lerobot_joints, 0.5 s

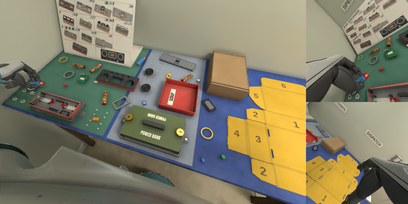R joints -8 74 76 126 94 -111 22, 314 -453 313, 0 0 -100, 100 0 0, 96, tips 15 -12 123, 21 106 124, 4 106 125. L joints 109 125 -110 122 49 -42 43, 339 589 81, 17 9 -98, -87 -46 -19, 12, tips 15 -31 124, 24 -58 125, 6 -59 125. Torso joints 252. Base. Head 18 57. Camera 157 22 471, 52 17 -84, 31 -95 0
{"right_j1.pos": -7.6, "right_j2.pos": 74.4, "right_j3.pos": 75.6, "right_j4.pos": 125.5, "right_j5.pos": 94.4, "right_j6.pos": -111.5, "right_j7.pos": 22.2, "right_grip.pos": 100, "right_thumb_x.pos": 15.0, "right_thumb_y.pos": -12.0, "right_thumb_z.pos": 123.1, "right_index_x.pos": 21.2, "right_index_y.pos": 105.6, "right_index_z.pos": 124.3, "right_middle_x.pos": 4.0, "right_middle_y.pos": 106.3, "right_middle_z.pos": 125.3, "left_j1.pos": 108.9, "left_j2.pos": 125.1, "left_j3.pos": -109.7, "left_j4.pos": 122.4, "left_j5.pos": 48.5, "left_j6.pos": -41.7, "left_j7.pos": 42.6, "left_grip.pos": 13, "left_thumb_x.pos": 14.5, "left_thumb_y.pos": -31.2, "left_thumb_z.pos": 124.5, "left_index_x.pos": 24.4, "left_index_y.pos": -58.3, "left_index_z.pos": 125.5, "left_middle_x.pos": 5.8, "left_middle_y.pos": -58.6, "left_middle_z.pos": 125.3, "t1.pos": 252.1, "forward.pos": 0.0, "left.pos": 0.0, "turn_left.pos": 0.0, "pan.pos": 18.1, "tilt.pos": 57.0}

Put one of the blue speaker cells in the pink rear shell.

{"right_j1.pos": -7.3, "right_j2.pos": 74.8, "right_j3.pos": 75.9, "right_j4.pos": 125.3, "right_j5.pos": 94.7, "right_j6.pos": -111.8, "right_j7.pos": 22.3, "right_grip.pos": 100, "right_thumb_x.pos": 15.0, "right_thumb_y.pos": -12.0, "right_thumb_z.pos": 123.1, "right_index_x.pos": 21.2, "right_index_y.pos": 105.6, "right_index_z.pos": 124.3, "right_middle_x.pos": 4.0, "right_middle_y.pos": 106.3, "right_middle_z.pos": 125.3, "left_j1.pos": 93.9, "left_j2.pos": 128.8, "left_j3.pos": -103.4, "left_j4.pos": 118.9, "left_j5.pos": 89.2, "left_j6.pos": -24.3, "left_j7.pos": -6.0, "left_grip.pos": 0, "left_thumb_x.pos": 16.7, "left_thumb_y.pos": -47.9, "left_thumb_z.pos": 119.3, "left_index_x.pos": 22.7, "left_index_y.pos": -50.1, "left_index_z.pos": 122.5, "left_middle_x.pos": 5.5, "left_middle_y.pos": -52.0, "left_middle_z.pos": 122.3, "t1.pos": 249.7, "forward.pos": 0.0, "left.pos": 0.0, "turn_left.pos": 0.0, "pan.pos": 18.0, "tilt.pos": 57.0}
